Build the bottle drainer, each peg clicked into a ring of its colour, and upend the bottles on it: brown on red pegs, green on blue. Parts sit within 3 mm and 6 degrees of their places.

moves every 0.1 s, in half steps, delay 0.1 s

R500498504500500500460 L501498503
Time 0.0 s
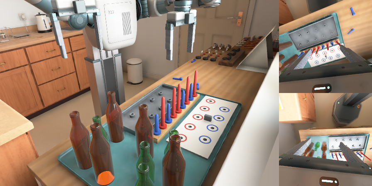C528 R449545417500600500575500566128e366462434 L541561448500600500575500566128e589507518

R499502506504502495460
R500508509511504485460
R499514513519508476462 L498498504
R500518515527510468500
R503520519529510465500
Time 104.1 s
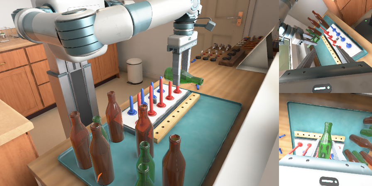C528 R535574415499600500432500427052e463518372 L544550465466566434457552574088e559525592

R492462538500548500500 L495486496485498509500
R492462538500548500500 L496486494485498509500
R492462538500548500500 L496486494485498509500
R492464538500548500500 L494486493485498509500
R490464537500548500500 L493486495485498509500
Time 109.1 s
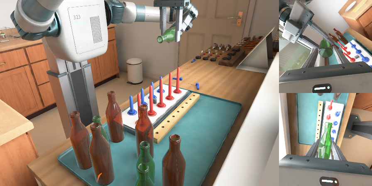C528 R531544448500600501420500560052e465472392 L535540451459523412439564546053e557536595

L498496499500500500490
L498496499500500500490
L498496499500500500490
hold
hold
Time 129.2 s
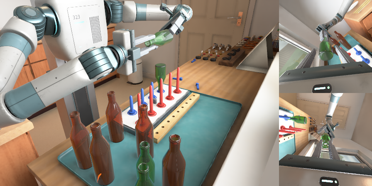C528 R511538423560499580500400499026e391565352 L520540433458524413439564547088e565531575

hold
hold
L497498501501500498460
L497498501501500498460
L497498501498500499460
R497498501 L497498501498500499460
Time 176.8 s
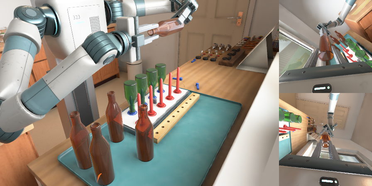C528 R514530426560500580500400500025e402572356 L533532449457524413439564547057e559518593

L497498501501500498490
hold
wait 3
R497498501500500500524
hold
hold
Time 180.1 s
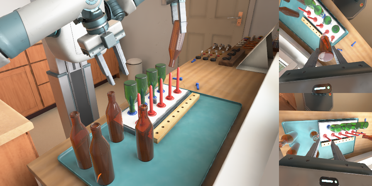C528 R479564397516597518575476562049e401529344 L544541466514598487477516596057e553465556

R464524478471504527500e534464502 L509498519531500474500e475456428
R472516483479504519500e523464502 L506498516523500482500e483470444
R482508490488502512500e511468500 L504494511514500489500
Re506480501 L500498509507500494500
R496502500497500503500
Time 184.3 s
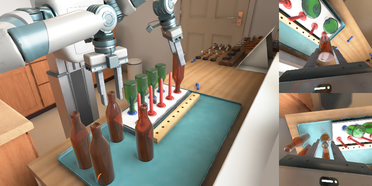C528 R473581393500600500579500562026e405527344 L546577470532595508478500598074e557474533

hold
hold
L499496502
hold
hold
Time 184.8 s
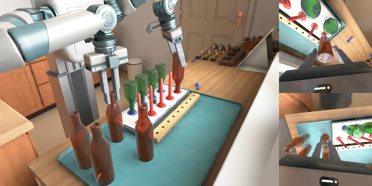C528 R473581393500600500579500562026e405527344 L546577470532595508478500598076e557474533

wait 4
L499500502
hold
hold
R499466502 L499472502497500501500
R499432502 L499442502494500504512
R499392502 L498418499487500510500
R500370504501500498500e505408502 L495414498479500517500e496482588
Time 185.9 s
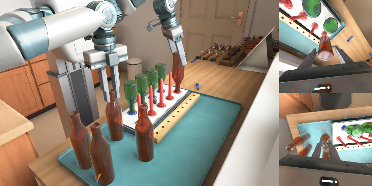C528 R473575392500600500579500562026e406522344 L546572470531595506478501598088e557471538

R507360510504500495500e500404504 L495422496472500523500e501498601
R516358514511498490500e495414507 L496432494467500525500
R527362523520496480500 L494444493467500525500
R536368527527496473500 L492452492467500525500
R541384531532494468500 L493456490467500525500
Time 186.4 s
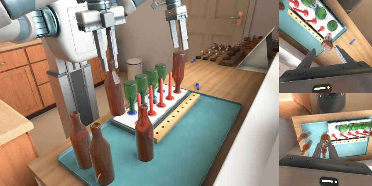C528 R476546395507599508577489562024e404506345 L546557468515598485476518596088e557474561

R542404534532494466500 L493458490466500527500
R542428534532494466500 L495458491466500527500e503546578
R540448533532494466500 L495458491466500527500
R539468530534494467500 L494456493467500525500
R537478529535494465500 L492456492467500525500
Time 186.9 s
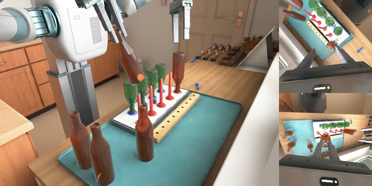C528 R486529402530590533568456559024e399509344 L545548466496592462471536589088e557483578

R535486529535494465500 L492456492467500525500
R535492529532494466500 L493458490465500526500
R533496530532494466500 L493458490465500526500
R534500528534494467500 L491460490466500527500
R532502527535494465500 L490462489466500527500e494544539
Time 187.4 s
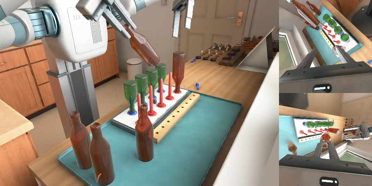C528 R494527408548569555550427547024e392523343 L544539464480577440463551578088e556495590

R533504525535494465500 L489466486467500525500
R530506526534494467500 L489470484465500524500
R530506526534494467500 L488474484465500526500
R530506526534494467500 L484480482466500527500
R531506524535494465500 L483484479466500527500
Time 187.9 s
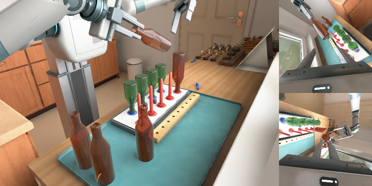C528 R501528413559539571528408527024e388541345 L542532461467555423452560564088e555505597

R529506524535496465500 L480490476467500525500
R525506522534496467500 L479498473467500525500
R520504520528496471500 L478504475471500520500
R516502514521496477500 L481506479478500516500
R509500508513498486500 L486504487484500511500
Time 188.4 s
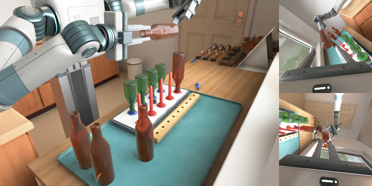C528 R507530418561506579504400504024e390562351 L538532455460530413441564549088e556516598

R502498505508498492500
hold
R497496503 L496498500
hold
hold
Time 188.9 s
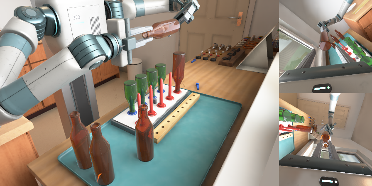C528 R508530419561501580500400501024e391565352 L537532454459524412439564546088e556518598

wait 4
R496496500 L496498500
R495496502
hold
hold
hold
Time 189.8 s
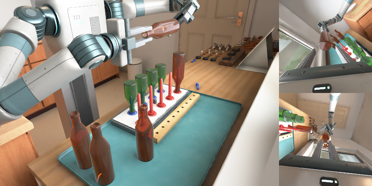C528 R508530419560501580500400501024e391565352 L536532454459524412439564546088e556518598

L485496485
L472496468500502500500e518486464
L460498452e525482448
R496496498 L456498446499502502500e527486444
L455498448497502501500e525486443
L462496457e521490448
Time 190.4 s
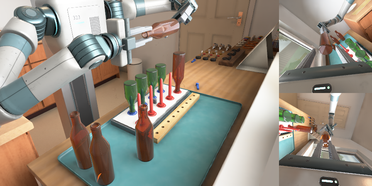C528 R508530419560501580500400501024e391565352 L531532446457523413439564547088e560515589

L475496472
hold
hold
hold
L497498503500500500460
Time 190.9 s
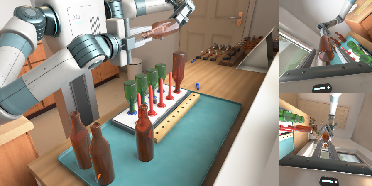C528 R508530419560501580500400501024e391565352 L527532441457523413439564547088e562514585

L497498501500500500460
L497498501500500500460
R497498503503500499500 L497498501500500500490
L497498501500500500490
L497498501500500500490
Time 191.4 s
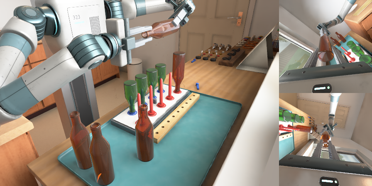C528 R508530419561500579500400500024e390565352 L527532441457523413439564547057e562513585

hold
hold
R499496502
hold
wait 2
R497498501501500498526 L497498501
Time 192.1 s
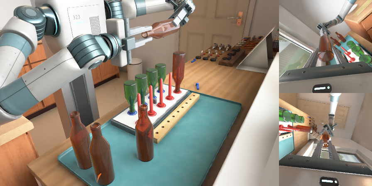C528 R508530419561500579500400500024e391565352 L527532441457523413439564547057e562513585

hold
hold
hold
R487498490 L501496507
R469498467 L510496517
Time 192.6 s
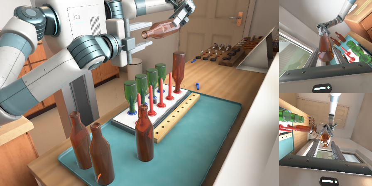C528 R508530418561500579500400500050e390565353 L527532441457523413440564547057e562513585

R462506448495500507500 L515498522503500497500
R471520448484502517500 L509500519510500491500
R487532455474504526500 L503502512521500483500
R496542459467506531500e495420472 L500504509529500478500
R499544458466506533500 L503504508534500473500
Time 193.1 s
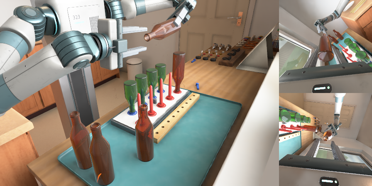C528 R503535408561517577512401512050e384557349 L529533444459535416445563554057e560505586

R499544458465506535500 L502504510536498472500e486386468
R497544457466506533500 L503504512537498470500e482388461
R496542459466506533500 L503504512537498470500e479392458
R495542456466508533500 L505504513535500470500e477400453
R495540456466508533500 L505504513534500471500e475404448
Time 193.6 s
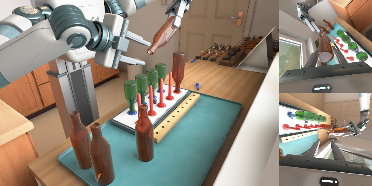C528 R503545399556549566536413534050e387543345 L530535446470565430457557571057e556482578

R495540456466506533500 L504504515536500472500
R495540456466506533500 L504502515536500472500
R493540456465506535500 L504500515536500472500
R493538456465506535500 L504500515534500471500
R493536456466506533500 L504502515534498471500
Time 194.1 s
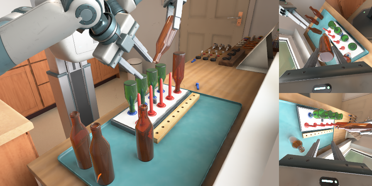C528 R502554389543577548557436551050e395534344 L531536449486586451468543585057e550463566

R491536455466506533500 L506502516534498471500e454424421
R491536455466506533500 L504502515536500472500
R491536455466506533500 L504502515537500470500
R491534455466506533500 L504502515537500470500e460452412
R491534455466506533500 L507502514537500470500e471468411
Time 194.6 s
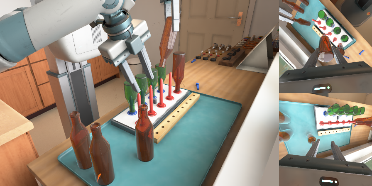C528 R501562379523594525572466561050e407527345 L533537452507597477475524594057e540447549

R491532455466506533500 L505504513536500472500
R492530457467506531500 L503506512534500471500
R492524464471506527500e550476511 L502510510531500474500
R492516473479504519500e535474509 L499514506528500477500
R494508484486502511500e522472505 L497512503520500485500e480488441
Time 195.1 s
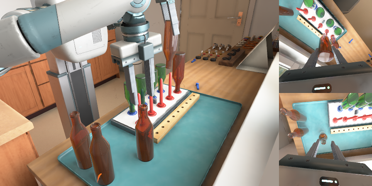C528 R500569370503600503578496562050e418521347 L534540454526596502478504597057e532441530

Re512476503 L497508503e484500458
L498504504
L500500504501500498500
hold
hold
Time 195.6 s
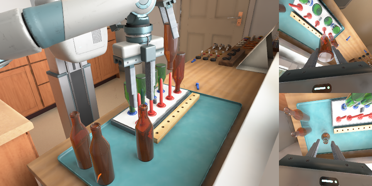C528 R499569369500600500579499562050e418518347 L534541454530595506478500598057e529440525

hold
hold
R499498502 L498496504
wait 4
R500498504 L500498504
hold
hold
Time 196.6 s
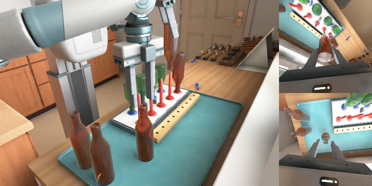C528 R499569368500600500579499562050e418518347 L534541454530595507478500598057e529440525

hold
hold
R501510503 L498518504
R501522503 L497542503501498498500
R501532503 L498578504e531540459
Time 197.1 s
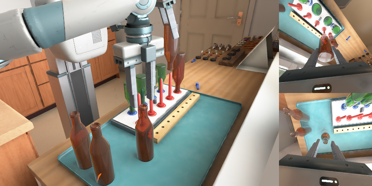C528 R500571369501600500579499562050e419519347 L534544454531595507478500598057e530441524

R501534503 L497602501e548562451
R499534502 L498620504e557574449
R500534504 L498620504e566590450
R500530504 L498606504e554582456
R500528504 L497584503e540568463
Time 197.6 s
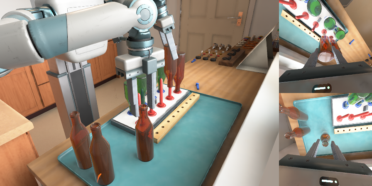C528 R500579369500600500579499562050e418523347 L534568454531595507477500597057e541456514

R498518504 L497558503e521542472
R498508504 L497538503
hold
L498506504
hold
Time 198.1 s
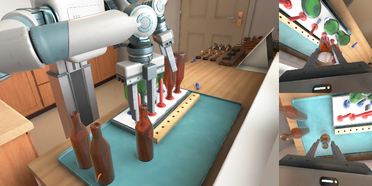C528 R500581369501600500579499562050e418524347 L534577454531595507477500597057e544461510

hold
R499498502499500502460 L499498502500500500519
R499498502499500502460
R499498502500500500460
hold
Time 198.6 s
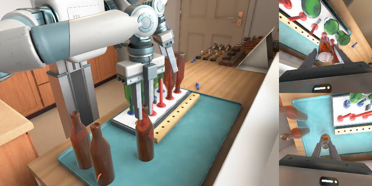C528 R500581369500600500579500562027e418524347 L534577454531595507477500597076e544462510

hold
hold
hold
hold
hold
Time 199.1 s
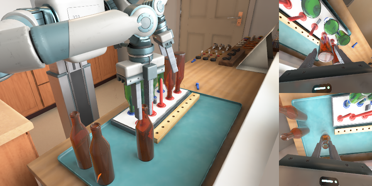C528 R500581369500600501579500562027e418524347 L534577454531595507477500597076e544462510

R499468502 L499470502497500501500
R499436502 L501442503494500504512
R499396506501500498500 L502418505487500510500
R499380513504500495500 L502416510480500515500e519478602
R501390522513498486500 L504424511473500521500e528492619
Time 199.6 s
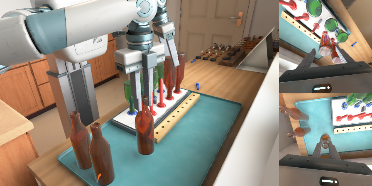C528 R500568369501600501579498562026e419518347 L534566454527596501477505597088e545457521

R502414531523496477500 L506434507468500523500e532510626
R499442537531494470500 L507444505467500525500e537528625
R497458536533494469500 L507450503467500525500e536538621
R497466536534494467500 L507454505467500525500e534546616
R498470539533494469500 L506458507467500525500e531552610
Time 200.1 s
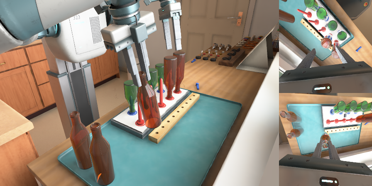C528 R500555376520595522573470561024e408518345 L536554455509597478475524594088e551461548

R498470539532494468500 L506458507466500527500e526560605
R498470539532494468500e440534493 L506458507466502527500e523564602
R497470538532494468500e441534496 L507458505466500527500
R497470538532494466500 L505456504467500525500
R497468538532494466500 L505456504467500525500
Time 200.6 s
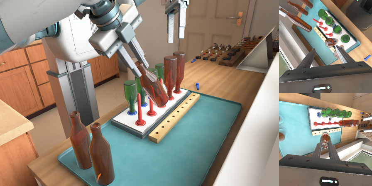C528 R500549384540580545560440553024e394526343 L537545456491589455469541586088e555474570

R495468535533494469500 L506456507467500525500
R495468535533494469500 L505456504466500527500
R495468535533494469500 L505458504465500526500
R494466534532494466500 L501458498465500526500
R491466535532494466500 L497460497465500524500e500558546
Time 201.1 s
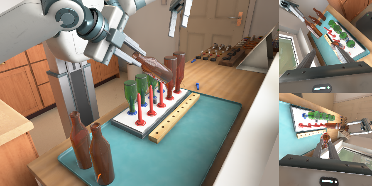C528 R499543391554555564540417538024e383536344 L538536456476571434460554574088e556489586

R492464534532494466500 L491464490467500525500e502552531
R492466534533494469500 L486470483467500525500e505554524
R492466534533494469500 L478478471466500527500e510554507
R493466532533494469500 L469486460466500527500
R491466531532496468500 L456496446467500525500
